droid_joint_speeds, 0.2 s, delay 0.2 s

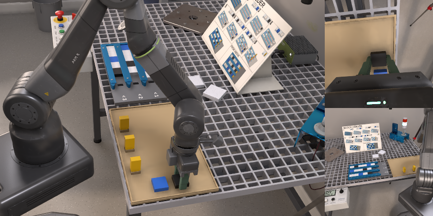R joints 45 40 102 0 38 -19, 310 -348 883, 0 0 -100, -44 -90 0, 39. Torso joints 482. Camera -274 -863 1771, 53 56 -63, 76 -65 6

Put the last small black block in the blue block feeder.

[-0.10, -0.18, 0.05, -0.02, 0.12, 0.11, 0.73, 0.000]
